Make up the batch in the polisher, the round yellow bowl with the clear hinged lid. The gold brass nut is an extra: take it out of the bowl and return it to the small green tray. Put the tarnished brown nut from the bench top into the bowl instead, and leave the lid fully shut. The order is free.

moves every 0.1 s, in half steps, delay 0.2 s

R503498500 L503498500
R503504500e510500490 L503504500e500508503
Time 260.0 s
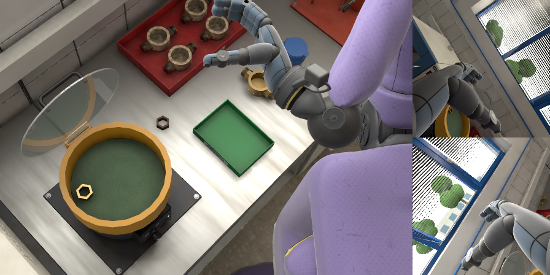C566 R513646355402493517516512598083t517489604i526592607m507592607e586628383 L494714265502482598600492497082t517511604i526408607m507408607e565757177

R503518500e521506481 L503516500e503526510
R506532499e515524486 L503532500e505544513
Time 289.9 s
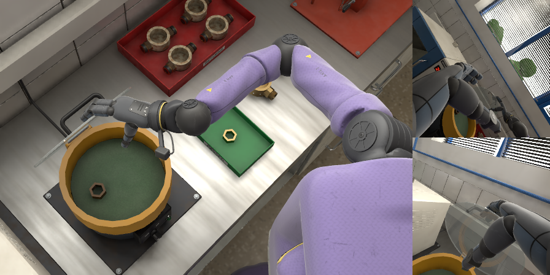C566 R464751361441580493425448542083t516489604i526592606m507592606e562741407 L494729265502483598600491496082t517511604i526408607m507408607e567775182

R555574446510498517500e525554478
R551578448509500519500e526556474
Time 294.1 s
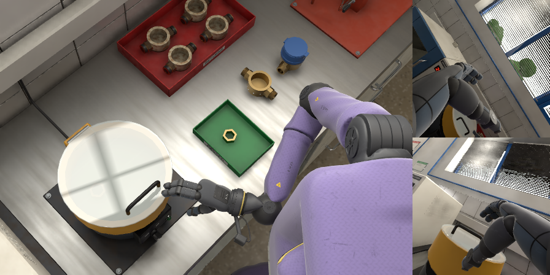C566 R501786338418557506447421529083t516489604i526592607m507592607e584766395 L494729265502482598600491497082t517511604i526408607m507408607e566775182

hold
hold
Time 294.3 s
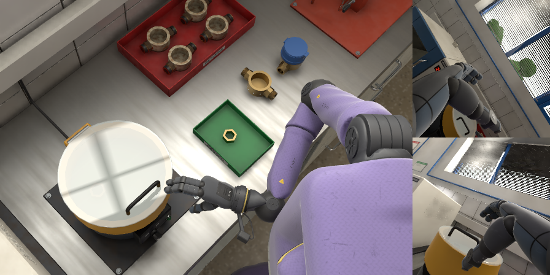C566 R502784338418557506447421529083t516489604i526592607m507592607e584766396 L494729265502483598600491497082t517511604i526408607m507408607e566775182

R503498500
hold
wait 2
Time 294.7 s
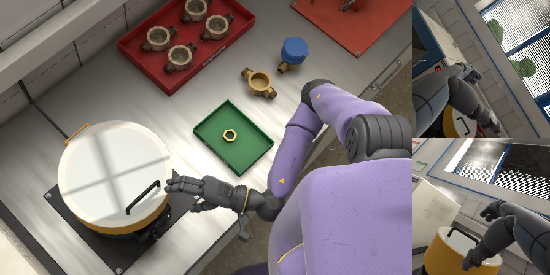C566 R502784338418557506447420529083t516489604i526592607m507592607e585766396 L494729265502483598600491497082t517511604i526408607m507408607e566775182

R503500500
hold
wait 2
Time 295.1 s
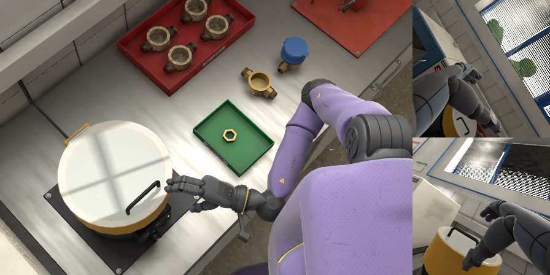C566 R502785338418557506447420529083t516489604i526592607m507592607e585766396 L494729265502483598600491497082t517511604i526408607m507408607e566775182

hold
hold
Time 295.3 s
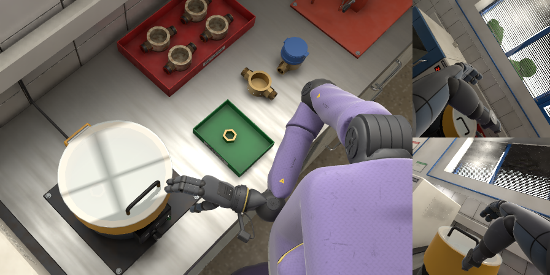C566 R502785338418557506447420529083t516489604i526592607m507592607e585766396 L494729265502482598600491497082t517511604i526408607m507408607e566775182

hold
hold
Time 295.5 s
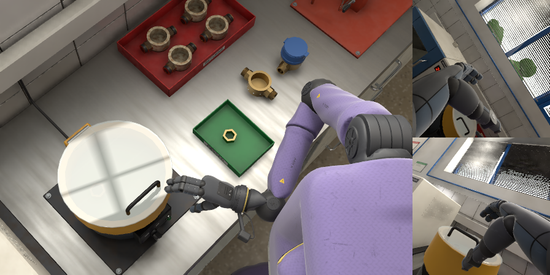C566 R502785338418557506447420529083t516489604i526592607m507592607e585766396 L494729265502482598600491497082t517511604i526408607m507408607e566775182

hold
hold
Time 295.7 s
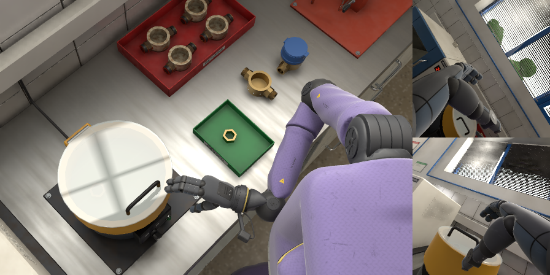C566 R502785338418557506447420529083t516489604i526592607m507592607e585766396 L494729265502482598600491497082t517511604i526408607m507408607e566775182

hold
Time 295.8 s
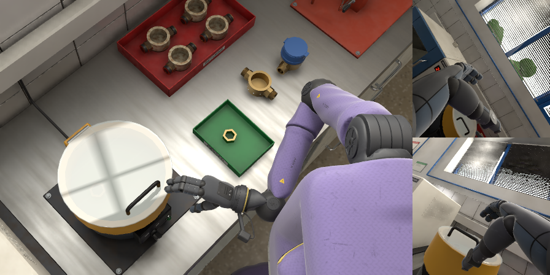C566 R502785338418557506447420529083t516489604i526592607m507592607e585766396 L494729265502483598600491497082t517511604i526408607m507408607e566775182

hold
hold
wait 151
done
